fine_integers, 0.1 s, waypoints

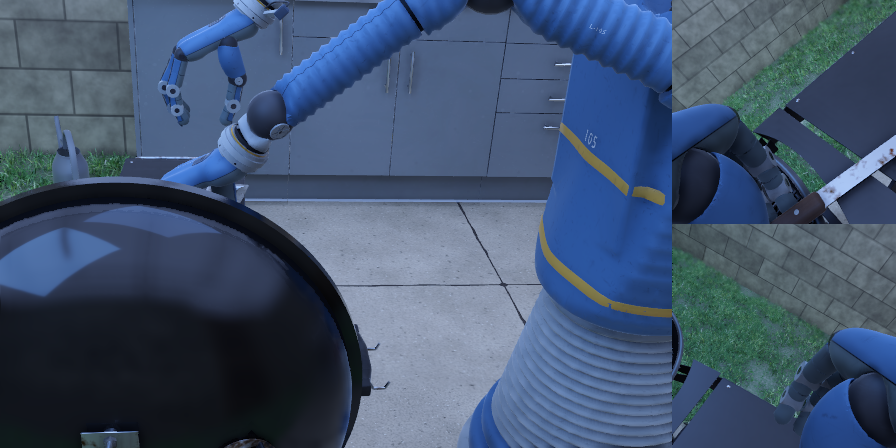R 891 -198 929, 4 8 -100, 100 0 4, 60, tips 26 32 198, 38 118 200, 7 118 200, -22 119 194. L 893 55 758, -1 -2 -100, -97 26 0, 17, tips 26 -51 197, 36 -96 199, 7 -93 199, -22 -90 194. Camera 805 1404 1469, -11 -89 -44, -99 10 5
89102,-19767,92865,-21922,-22038,-1266,6028,2644,3153,19775,3755,11759,20014,699,11784,19957,-2183,11890,19399,89305,5463,75821,19006,-24824,131,1747,2648,-5132,19748,3637,-9606,19934,723,-9332,19930,-2203,-9028,19352

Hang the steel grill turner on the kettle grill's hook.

89097,-19769,92871,-21992,-21940,-1294,5998,2659,3161,19778,3751,11764,20011,702,11789,19952,-2179,11896,19395,89310,5459,75874,19146,-24714,134,277,2962,-8234,18676,3592,-7734,19255,767,-8352,19478,-2175,-8603,19185
